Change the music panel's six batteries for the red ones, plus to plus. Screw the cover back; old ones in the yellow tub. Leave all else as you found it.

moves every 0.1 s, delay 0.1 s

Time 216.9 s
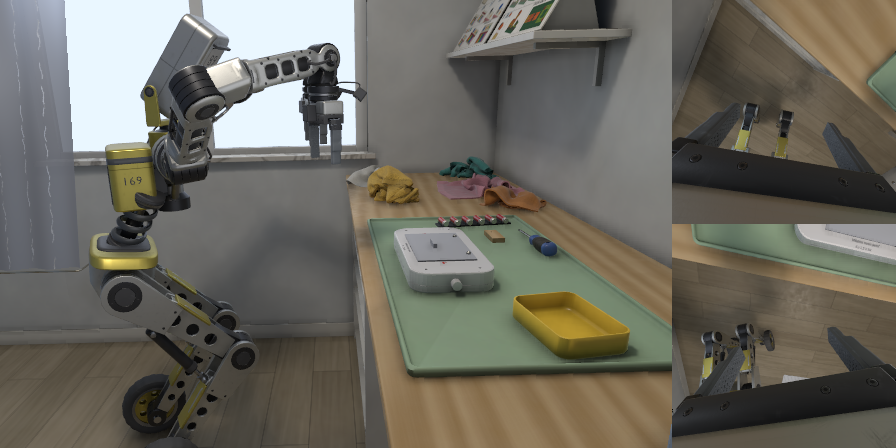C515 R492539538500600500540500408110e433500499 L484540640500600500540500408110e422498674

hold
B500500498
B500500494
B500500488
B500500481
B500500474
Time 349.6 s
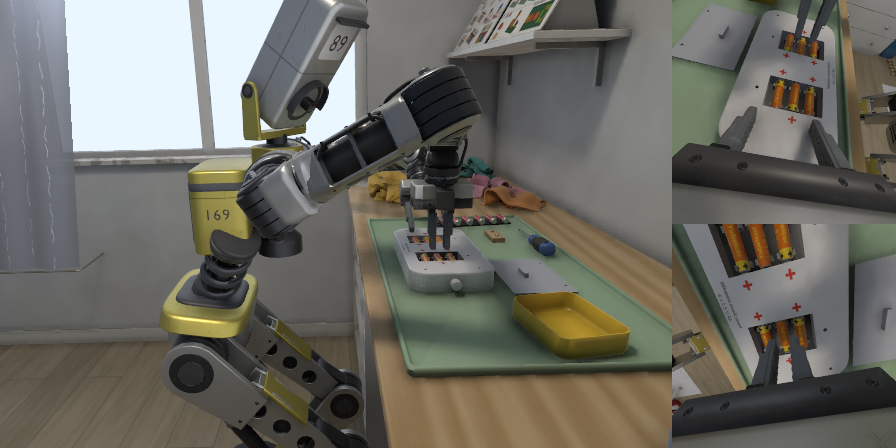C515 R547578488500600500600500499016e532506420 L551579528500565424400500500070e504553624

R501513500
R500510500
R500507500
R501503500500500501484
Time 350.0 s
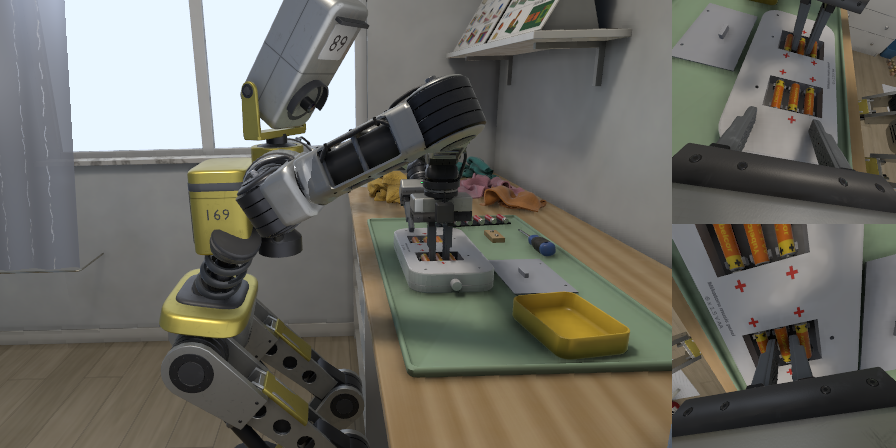C515 R547584488500600500600500499016e533508421 L551579528500565424400500500070e504553624

hold
R501501500500500500500
hold
R501500500
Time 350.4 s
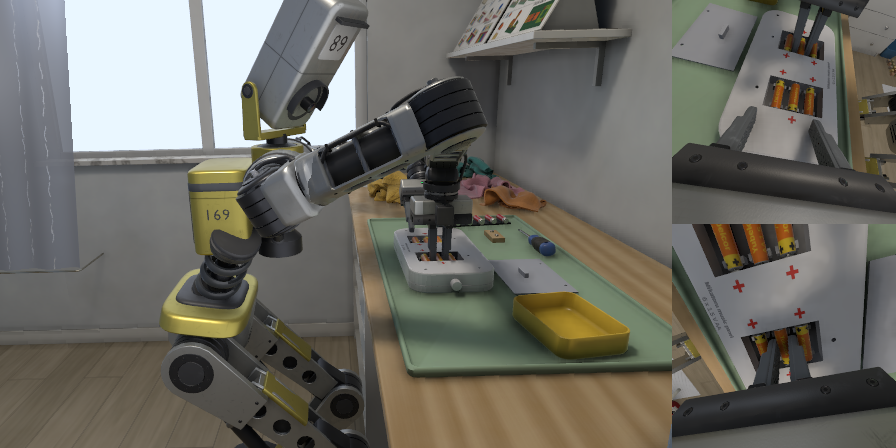C515 R547584488500600500600500499013e534509421 L551579528500565424400500500070e504553624

R501496500e498496501
R501491500e496492501
R501481500
R503476496
R514478481500499500500
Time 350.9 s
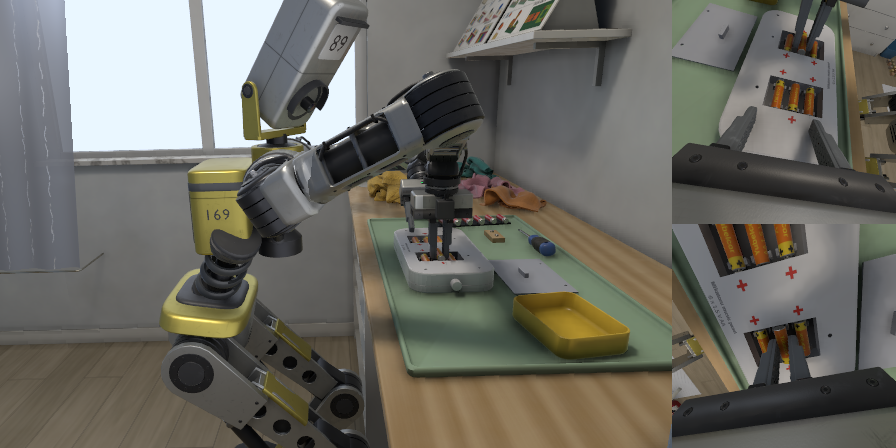C515 R548580488500600500600500499013e532506420 L551579528500565424400500500070e504552624

R525484465500497500500
R533492454500497500500e487510470
R536498449499496500500e487511473
R536500448499495500500e489513476
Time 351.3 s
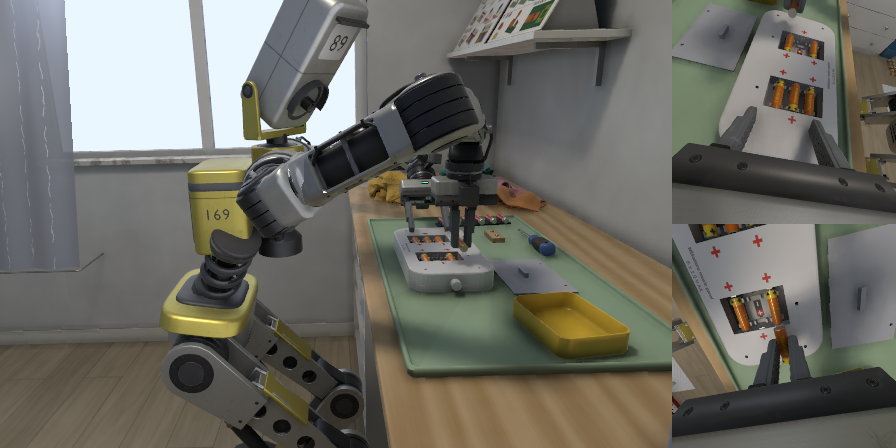C515 R557573475500600500600500502013e528508410 L551579528500565424400500500070e504553624

R536501448500495500500e492513481
R536501449500496500500e494512485
R536501449499496500500e497511490
R535501451499496499500e500510494
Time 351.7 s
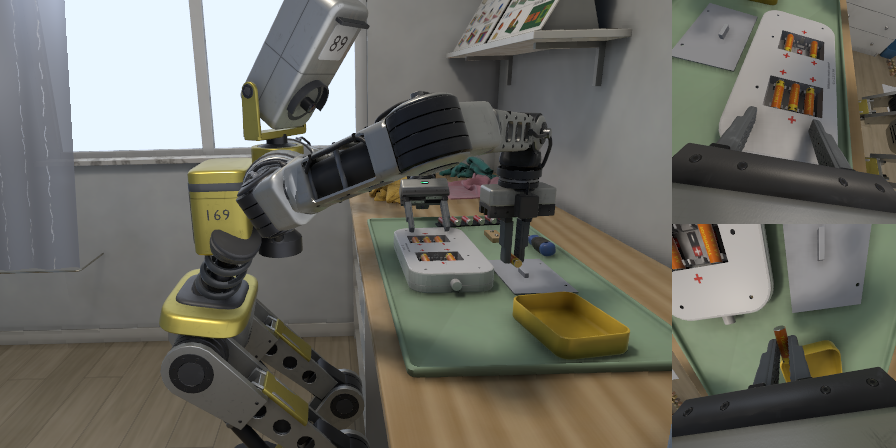C515 R574573453499600501600501509013e524513401 L551579528500565424400500500070e504553624

R532503455499497499500e502509497
R522510469500498500500e503509499
R512516485500498500500
R505512496
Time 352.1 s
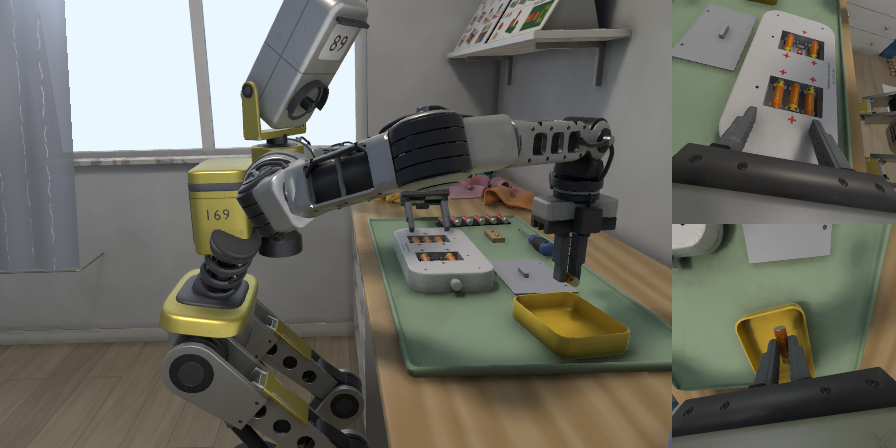C515 R587576434499600501599501514013e525519399 L551579528500565424400500500070e504553624

R502504500
hold
hold
hold
R500509500
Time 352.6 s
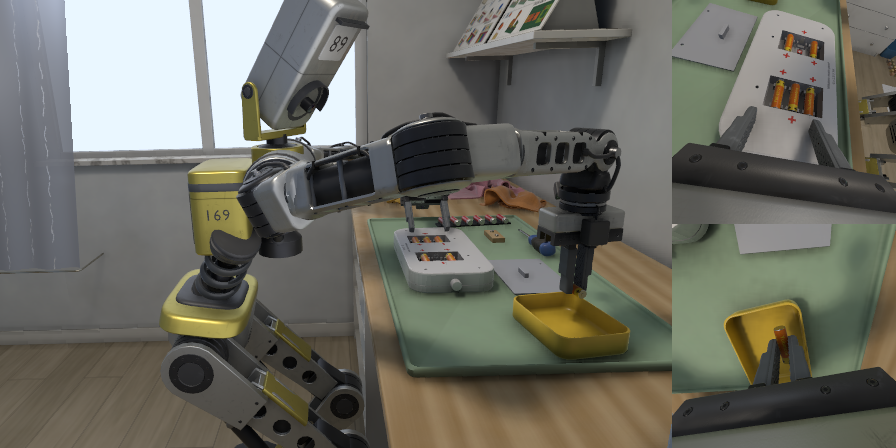C515 R588578434500600500599500515013e525519399 L551579528500565424400500500070e504553624

R500518500
R500523499
R500522500
R500518500
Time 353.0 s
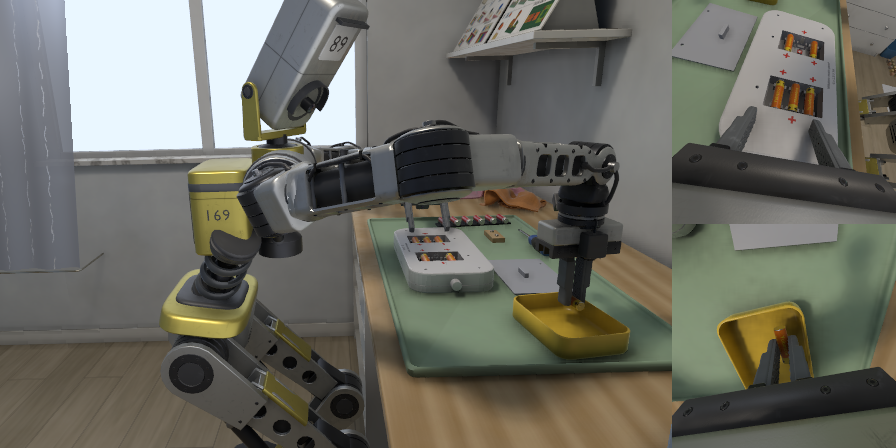C515 R588584433500600500599500515013e525522399 L551579528500565424400500500070e504553624

R501513500500501500510
R501507500500501500504
R501501500
R500489500e499493501
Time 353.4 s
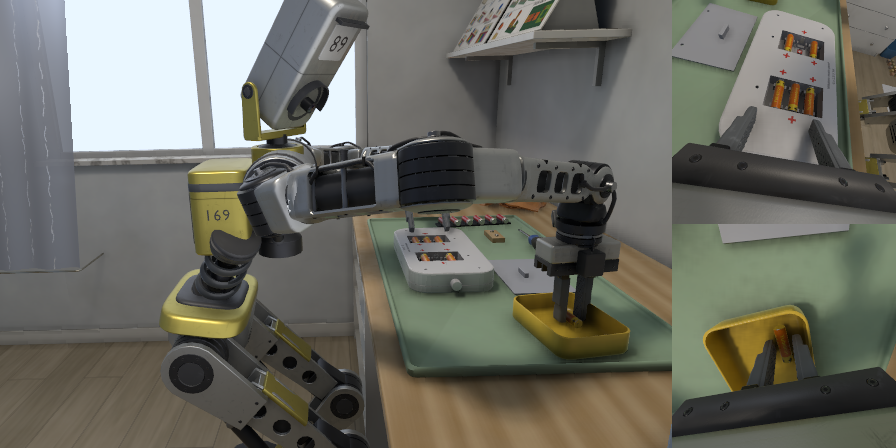C515 R588590433500600500599500514017e526524398 L551579528500565424400500500070e504553624

R500476501e497487502
R497464505e496484502
R491460512500501500500e495483502
R480472527500502500500e494485501
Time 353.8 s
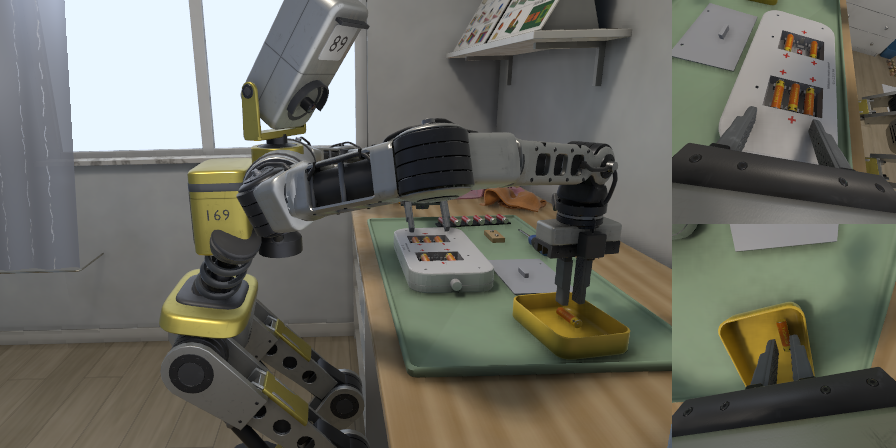C515 R587580434500600500599500514017e525520399 L551579528500565424400500500070e504553624

R469488541500503500500e495487502
R464496547499503500500
R463498548500504501500
R463500548500505501500
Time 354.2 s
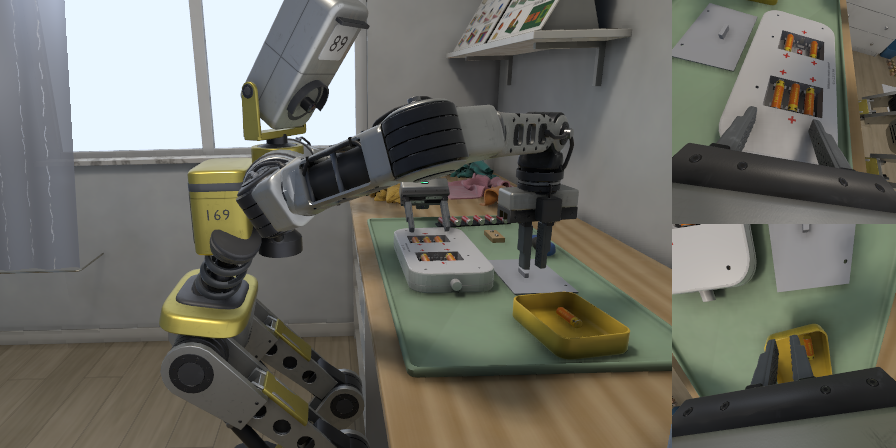C515 R575572449501600500599499510017e522514399 L551579528500565424400500500070e504553624

R463500548500504501500e506486516
R462499549501504501500e507483520
R463499549501504500500e508484524
R465500547501503500500e510486527
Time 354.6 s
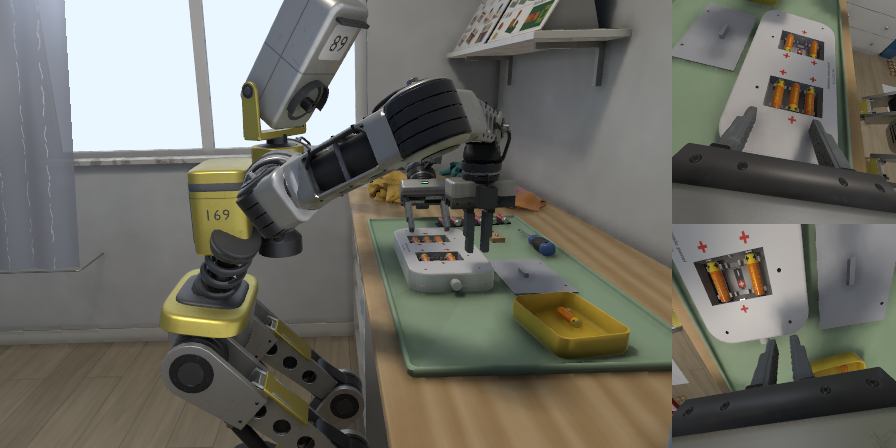C515 R557572469500600499600500504017e525508406 L551579528500565424400500500070e504553624

R468501542500503501500e510487528
R476506530
R486511519
R495509509
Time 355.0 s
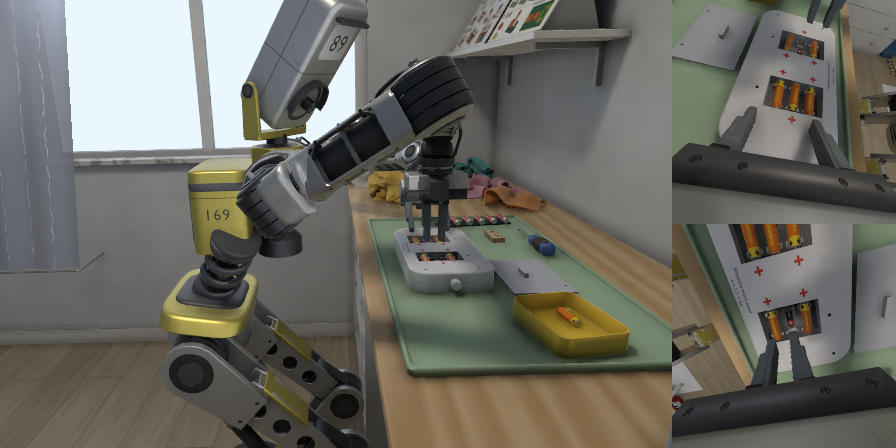C515 R543572486500600499600500499017e528502418 L551579528500565424400500500070e504553624

hold
hold
hold
hold
R501509500
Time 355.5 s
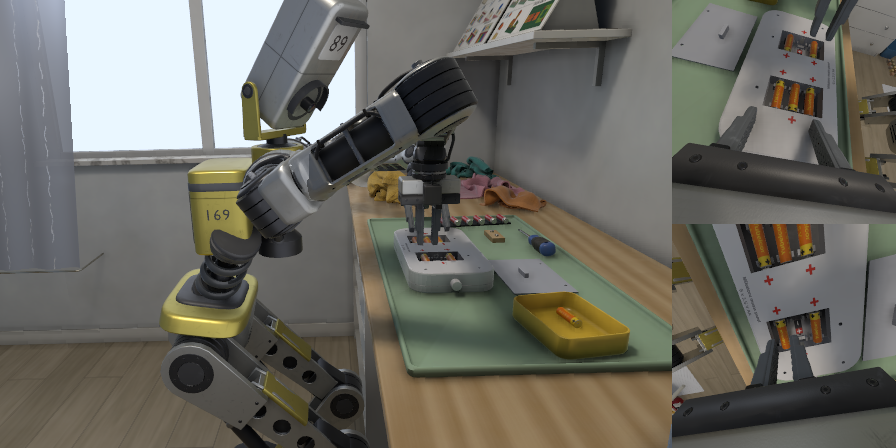C515 R541575488500600500600500499017e530503420 L551579528500565424400500500070e504553624

R501517499
R501519499
R500516500
R500513501
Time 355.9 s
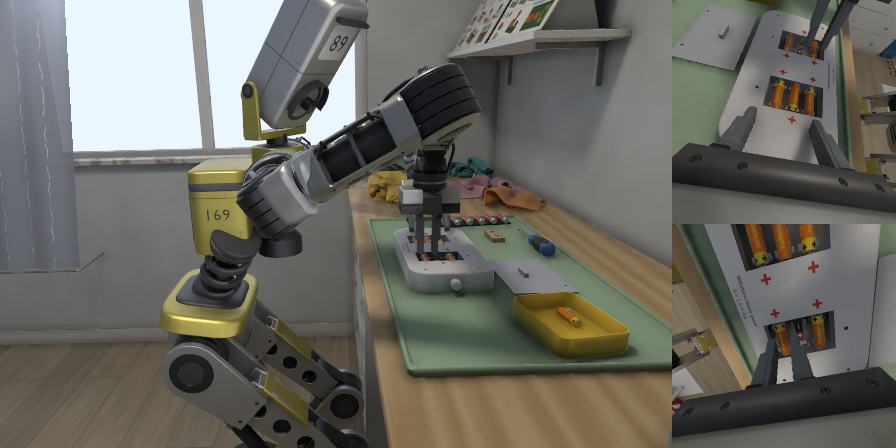C515 R542580488500600500600500499017e531505420 L551579528500565424400500500070e504553624

R501511500e501500501
Re500499501
R501502500500500500483
hold
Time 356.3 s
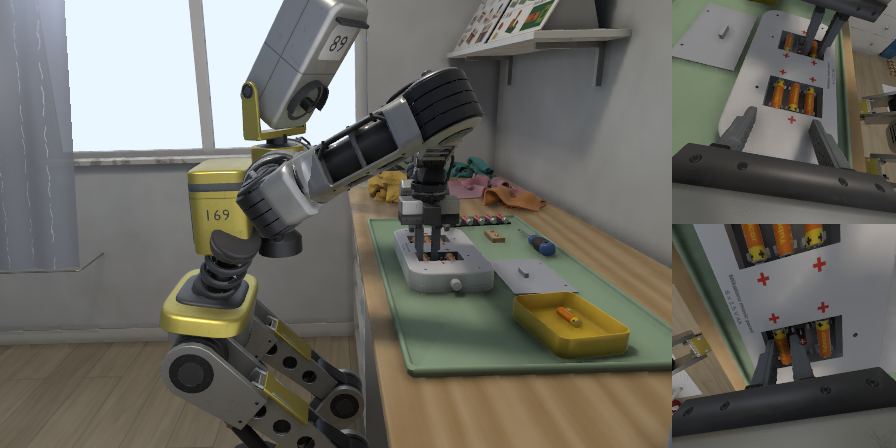C515 R541584488500600500600500500017e532506421 L551579528500565424400500500070e504553624

hold
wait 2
R501496500
R501490500
R502479499
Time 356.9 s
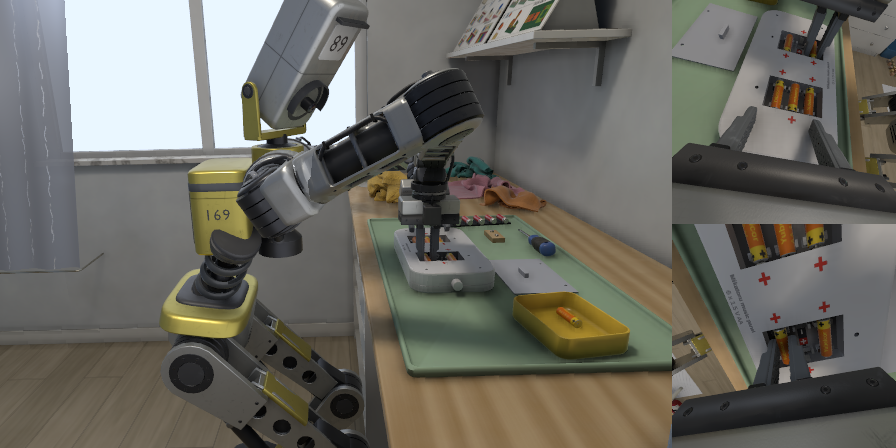C515 R542584488500600500600500500013e532506421 L551579528500565424400500500070e504553624

R504475495
R515478479500499500500
R526485461500498500500e484505468
R532493450500497500500e483511465
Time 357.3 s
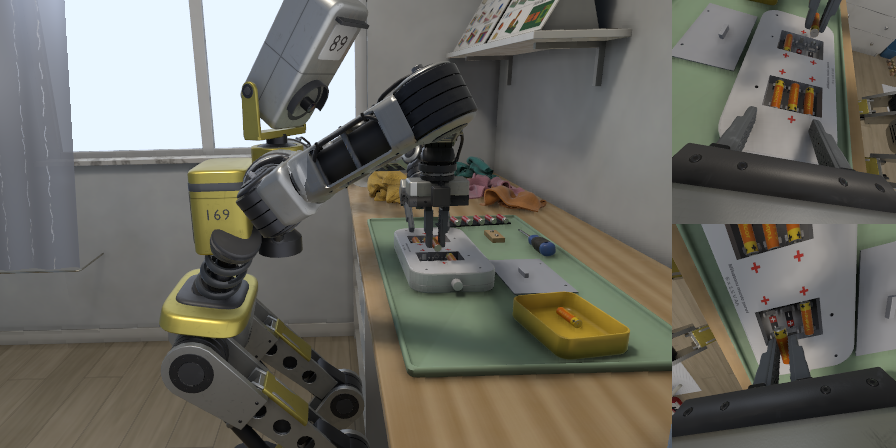C515 R546574482500600500600500500013e529504416 L551579528500565424400500500070e504553624

R535499447500497500500e484515468
R536501446500497500500e486516472
R536501445499497500500e488515477
R535501445499496500500e490513483
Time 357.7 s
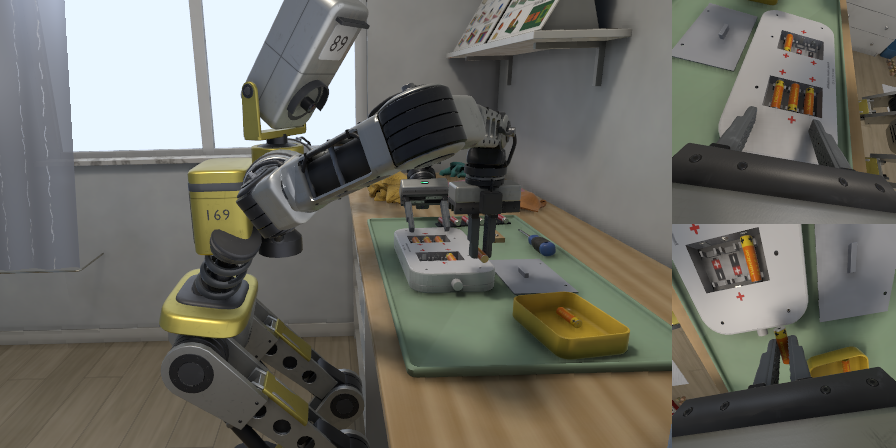C515 R564573456500600501600500506013e521512399 L551579528500565424400500500070e504552624

R535501446499496500500e493513487
R536501446499496499500e497511492
R536501447499496499500e500508496
R535501448499497500500e504508500
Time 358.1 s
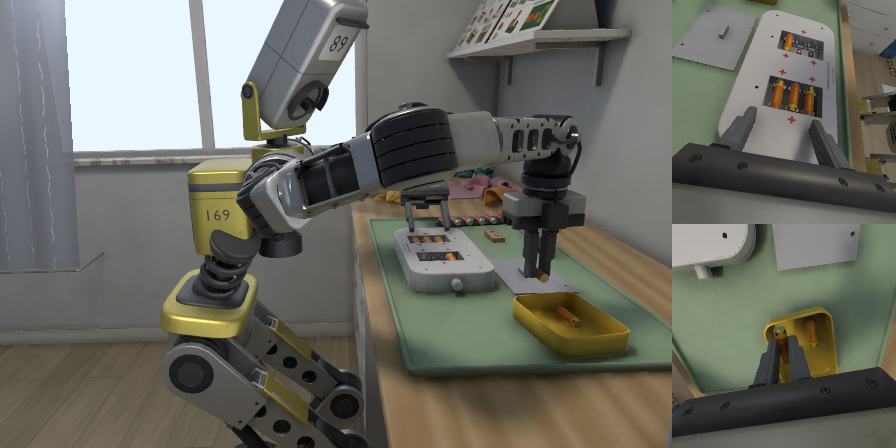C515 R578573436500600500599500511013e519516395 L551579528500565424400500500070e504553624

R532503452499498500500e508508503
R523510468500498499500e507509502
R512516484e505507501
R506512495
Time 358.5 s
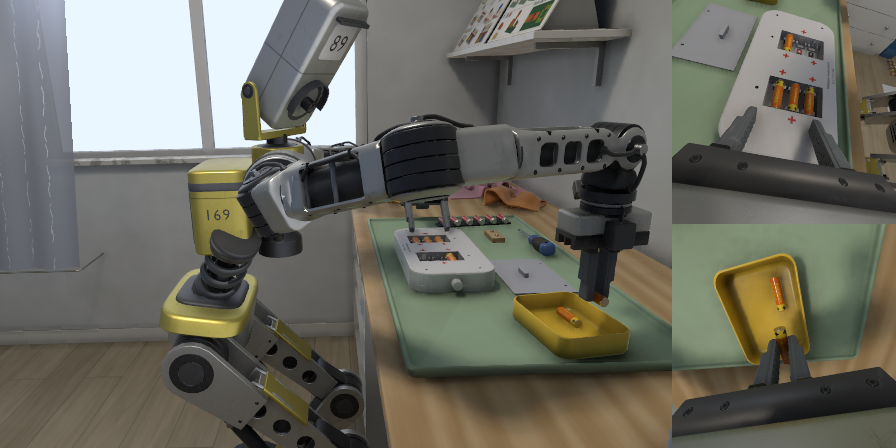C515 R589576419500600501599500514013e521520395 L551579528500565424400500500070e504553624

R503505500499500500500
R501501501
hold
hold
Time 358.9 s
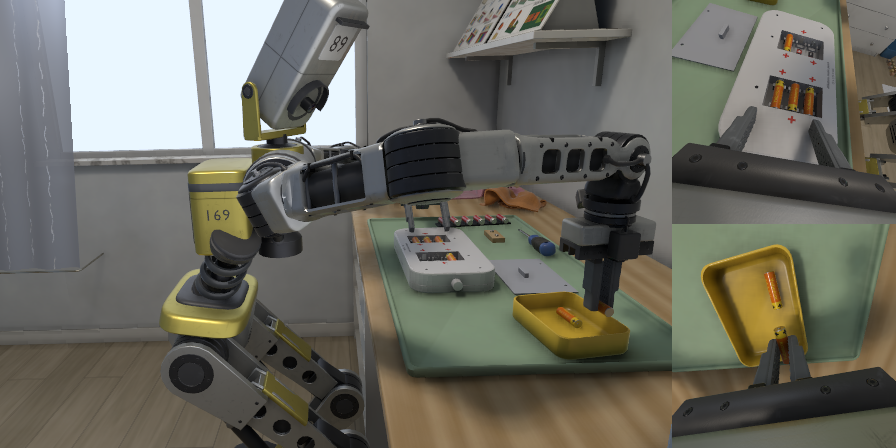C515 R590578418500600500599500514013e522521395 L551579528500565424400500500070e504553624

hold
R501509502
R501517502
R500522501
R500522501
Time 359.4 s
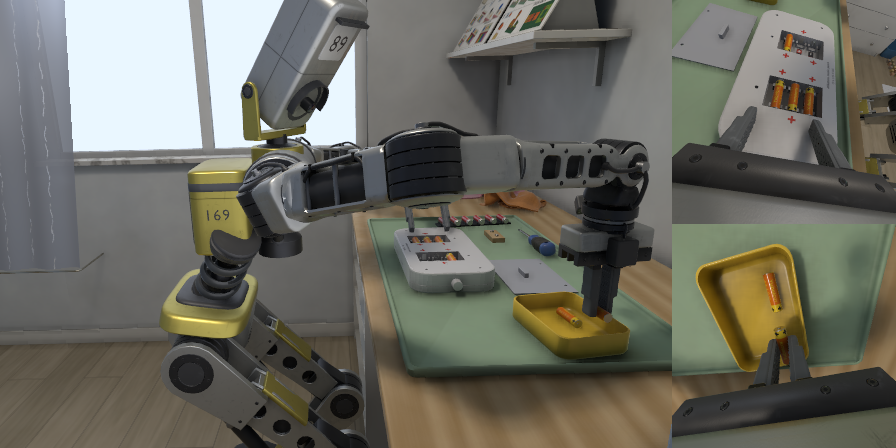C515 R590581419500600500599500514013e522522395 L551579528500565424400500500070e504553624

R500519500
R501513500500500500510
R501507500500500500504
R501500500
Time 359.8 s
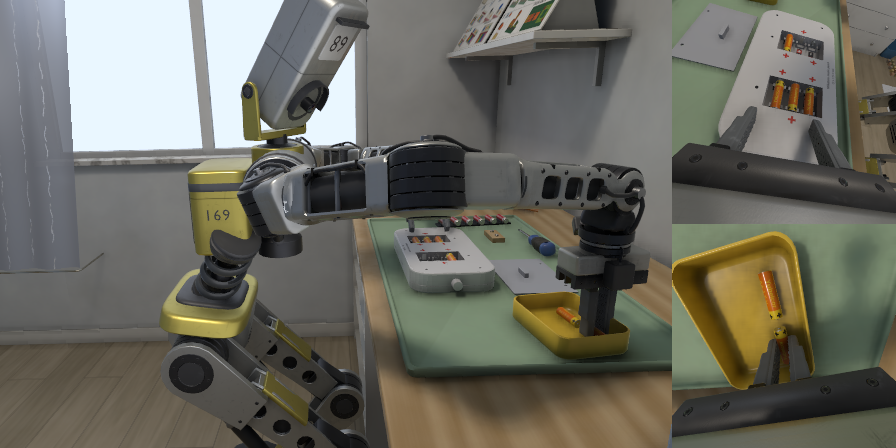C515 R590589419500600500599500514017e523525395 L551579528500565424400500500070e504553624

R500487500
R500474502
R497463509e497483503
R492460518500501500500e496480504
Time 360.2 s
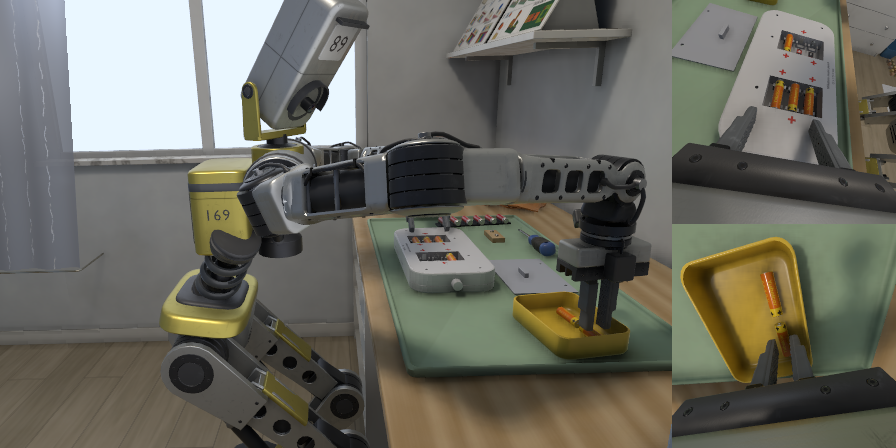C515 R590582420500600500599500514017e522521395 L551579528500565424400500500070e504553624

R483473535500502500500e496483503
R476490550500503501500e498488504
R473498558500504501500e502490507
R472499559500504500500e505489511
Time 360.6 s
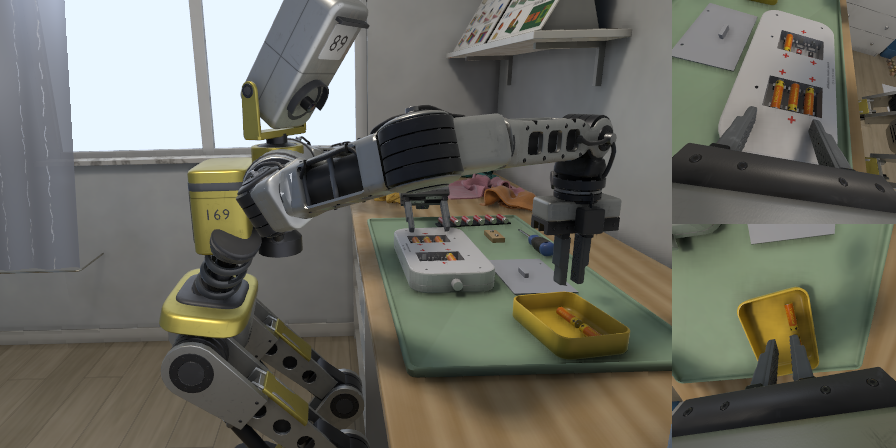C515 R582572433500600500599500511017e521516396 L551579528500565424400500500070e504553624

R472499559501504500500e508488515
R473499559501504501500e511487520
R473499559500504501500e514487524
R472499559500504500500e515487528
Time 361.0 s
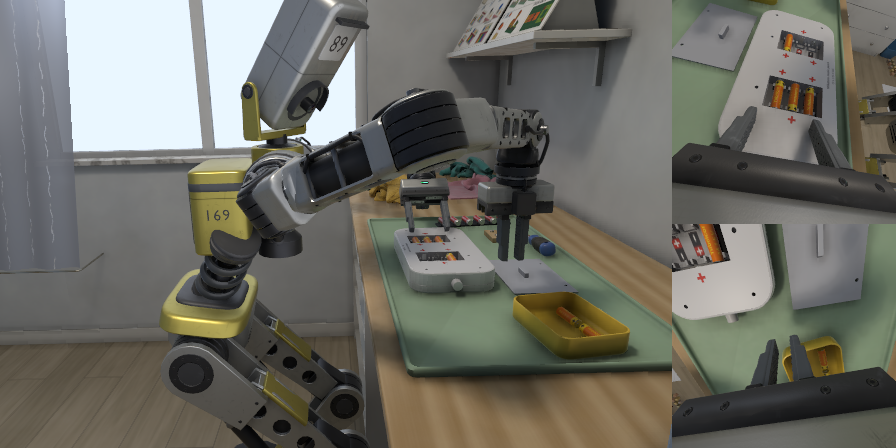C515 R568572461500600500600500505017e525510406 L551579528500565424400500500070e504553624

R473500557501503500500e514487531
R476501552501503501500e513488533
R482506538
R489511523
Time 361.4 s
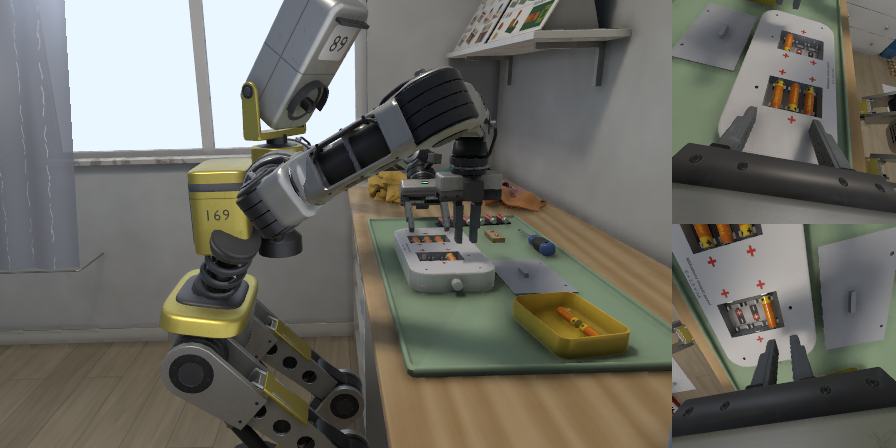C515 R557571482500600500600500500017e529505416 L551579528500565424400500500070e504553624

R496509510
hold
hold
hold
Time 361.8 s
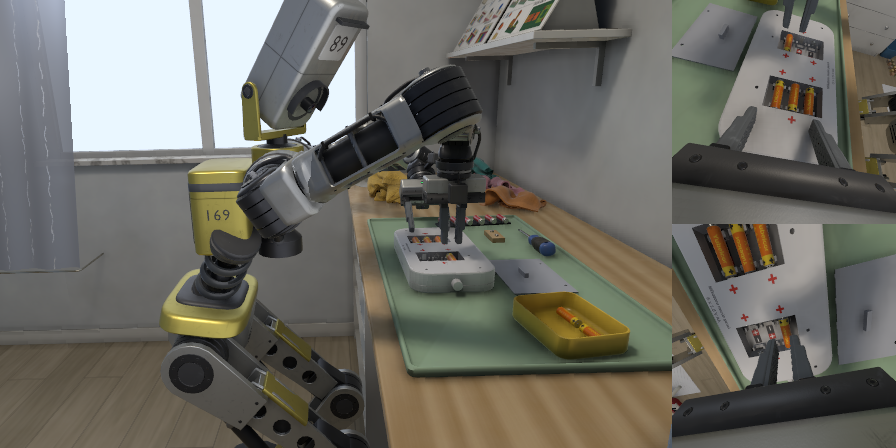C515 R553574488500600500600500500017e532505421 L551579528500565424400500500070e504553624

R501501500
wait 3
R501509500
R502517500
R501519500
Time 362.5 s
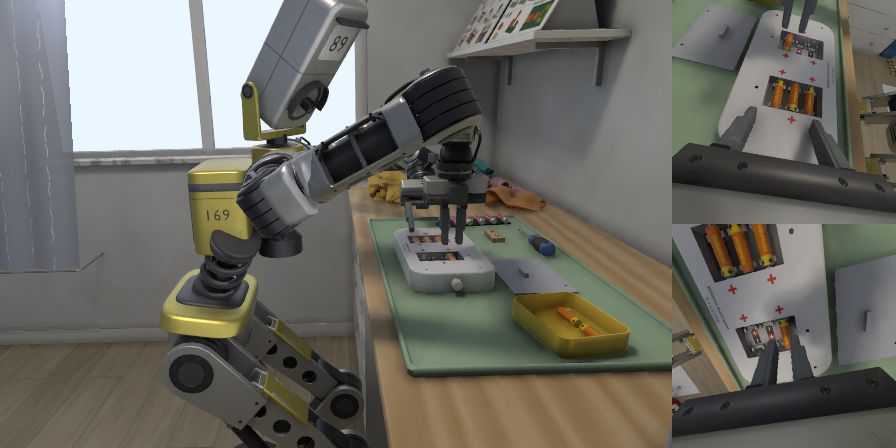C515 R554576488500600500600500500017e532506421 L551579528500565424400500500070e504553624

R501517501
R500514501
R501511500
hold
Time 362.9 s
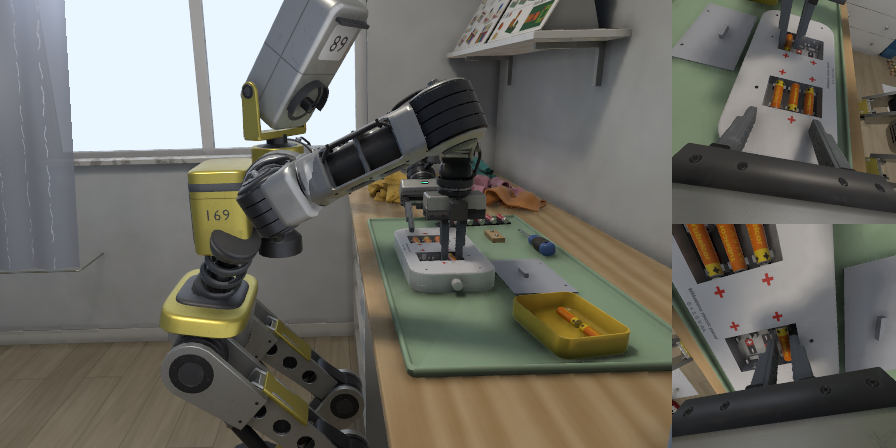C515 R554583488500600500600500500017e534509421 L551579528500565424400500500070e504553624

R500503500500500500483
hold
hold
hold
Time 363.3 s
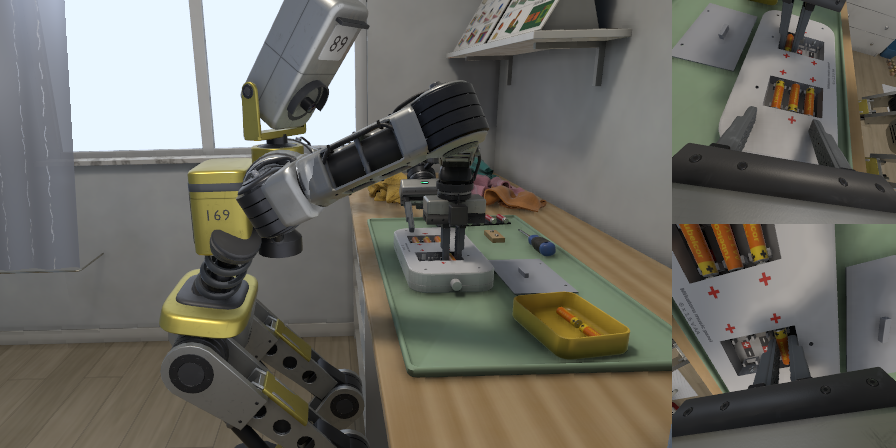C515 R554584488500600500600500500013e534510421 L551579528500565424400500500070e504553624

R500500500e499496502
R500496500
R500489500
R502477498
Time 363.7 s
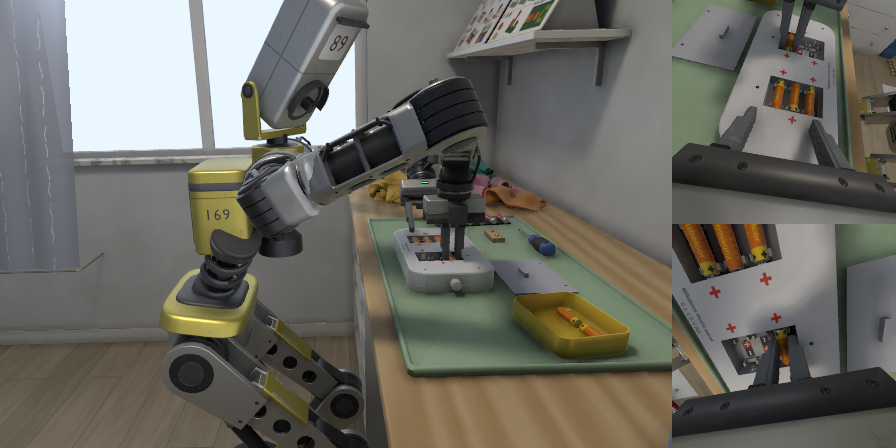C515 R554582488500600500600500500013e534508421 L551579528500565424400500500070e504553624

R505472492500499500500
R514478472500498500500
R524488452500497500500e484505467
R529496441500496501500e482510464
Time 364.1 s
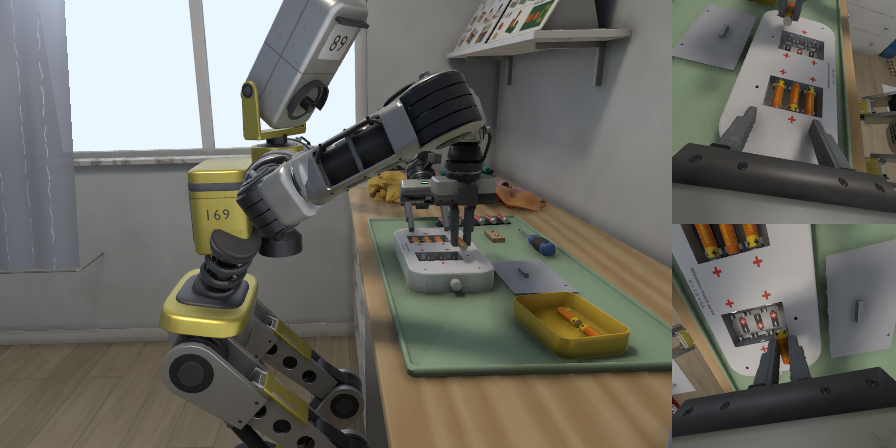C515 R558573480500600500600500502013e531507416 L551579528500565424400500500070e504553624

R529499439499495500500e483513468
R529501438499495500500e485514472
R529501438499495500500e487513477
R529501440499496500500e489512482
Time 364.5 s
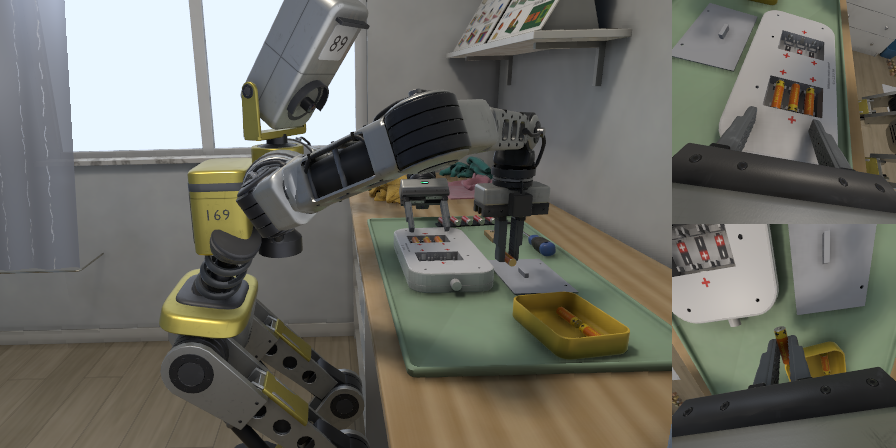C515 R571573454499600501600501509013e524512402 L551579528500565424400500500070e504553624

R527502445499496499500e492511487
R519510461e496510492
R510517480500498500500e500509496
R505513493
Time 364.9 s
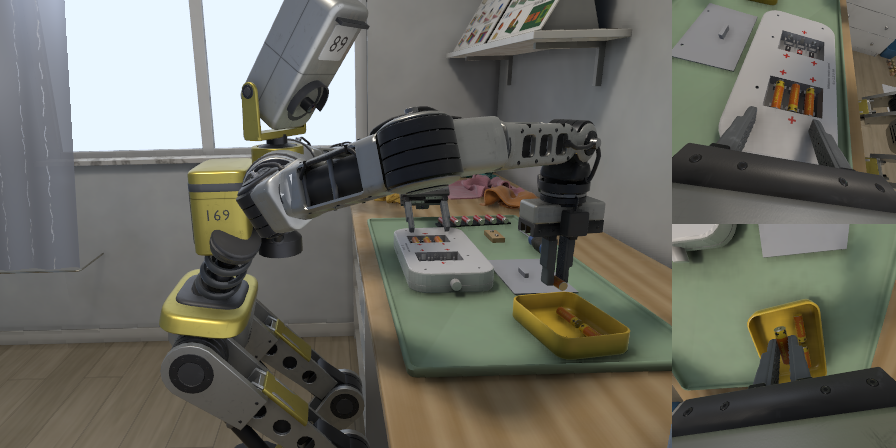C515 R581576434500600500599500514013e520517396 L551579528500565424400500500070e504553624

hold
hold
hold
hold
R500509501
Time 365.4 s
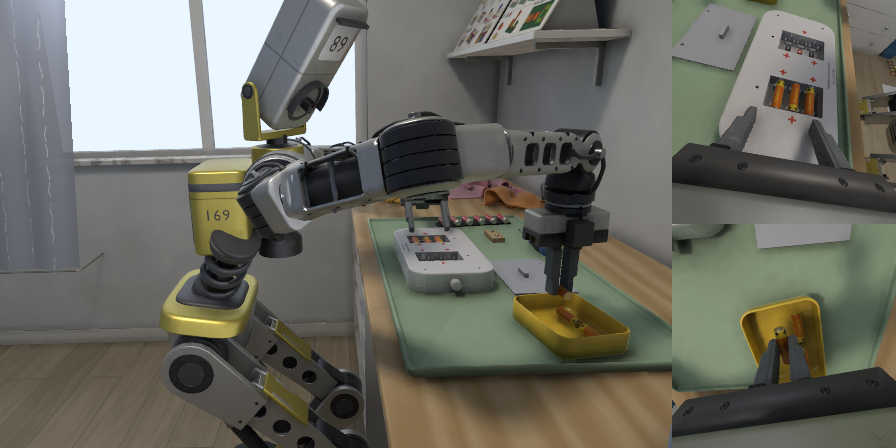C515 R582578433500600500599500515013e521519395 L551579528500565424400500500070e504553624

R500518501
R501523500
R501522500
R500518500
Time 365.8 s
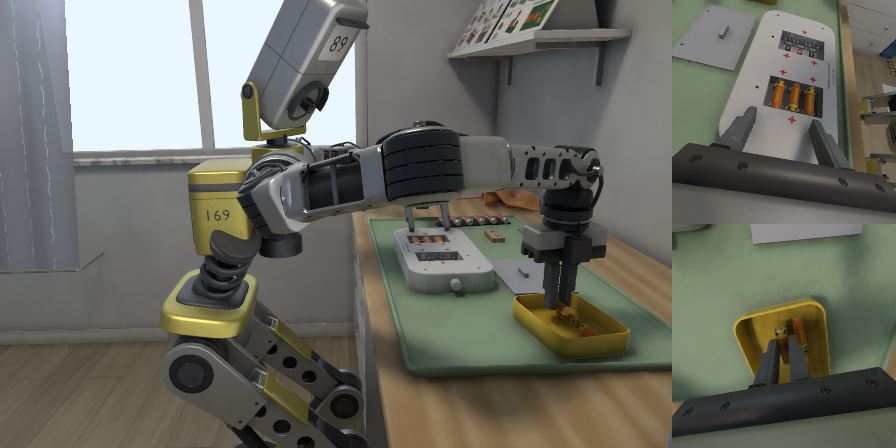C515 R582585433500600500599500515013e521521395 L551579528500565424400500500070e504553624

R500513500500500500510
R500507500500500500504
R501501500
R501487500
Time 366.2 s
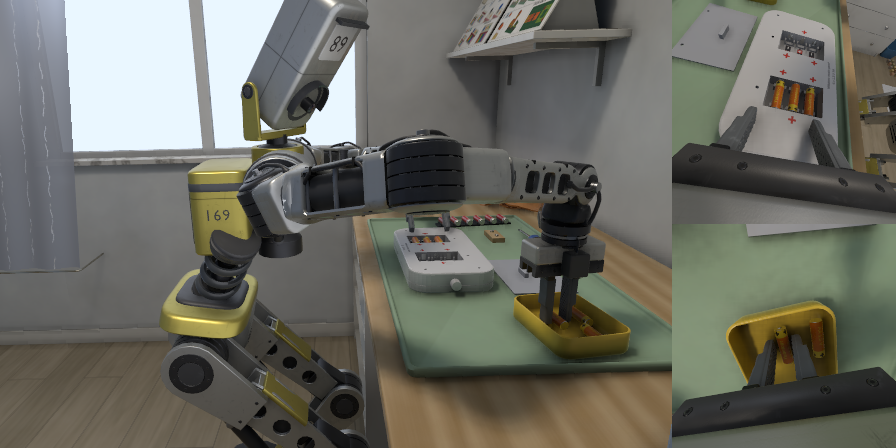C515 R582590433500600500599500515017e522523394 L551579528500565424400500500070e504553624

R500474502e497487502
R498463508e497482504
R494460518499501500500e499482507
R488473536500502500500e503484511
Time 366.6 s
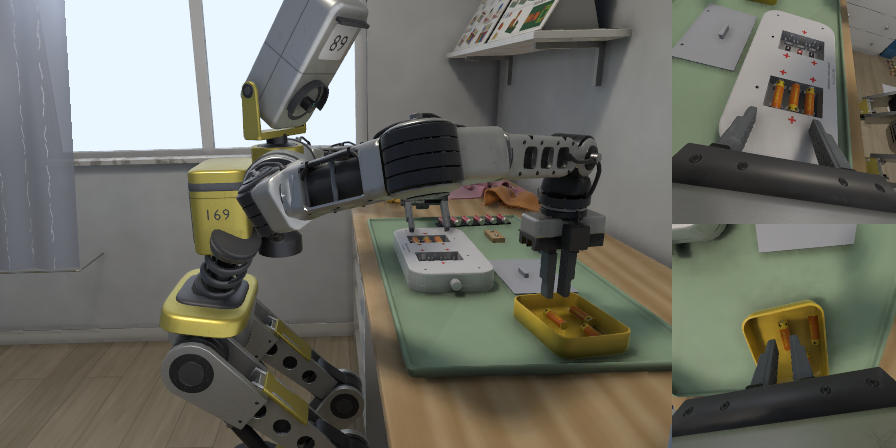C515 R581577435500600500599500514017e521519395 L551579528500565424400500500070e504553624

R482490552500502500500e509487516
R479498560500503500500e513488520
R478499561500504501500e515487525
R479499561500503501500e516487529
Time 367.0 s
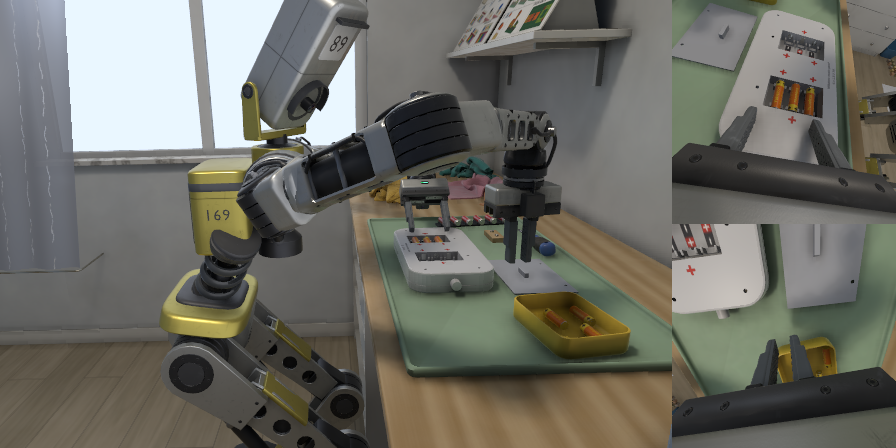C515 R572572457500600500599500510017e524513402 L551579528500565424400500500070e504553624

R479500561500503500500e517488533
R478500561501504500500e516488536
R478499560501504500500e515489540
R479499560501503500500e513490544
